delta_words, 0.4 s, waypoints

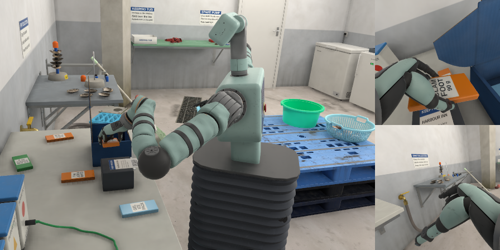R 96 565 1713, -83 45 -32, -47 -26 84, 61, tips 13 -11 103, 13 89 104, 5 37 63. L -258 517 1140, -21 88 42, 89 0 45, 38, tips 13 -3 105, 12 -70 105, 5 -38 52. Base. Camera 668, 2 36 93, 100 -6 0

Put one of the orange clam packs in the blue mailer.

R away 1 tipaway 0 open 1t500500500i501500500m500500500 L left 40 up 17 away 144 tipnear 8 ccw 1 tipright 4 close 15t501485500i501514499m500500500 B500500500
